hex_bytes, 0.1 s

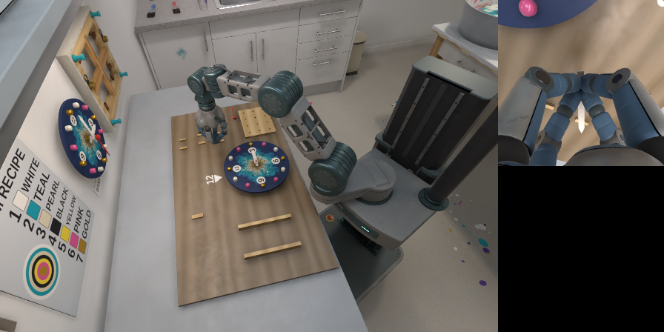R -184 751 761, -1 100 1, -99 -1 11, 4, tips 0 -11 157, 10 0 158, 0 11 158, -12 0 157. Base. Camera 839, -5 77 63, 100 6 0

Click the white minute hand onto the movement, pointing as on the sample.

8B670E7AF7FC804646FFF80080D7F97F38007F38007F37F380D8007F3800800800
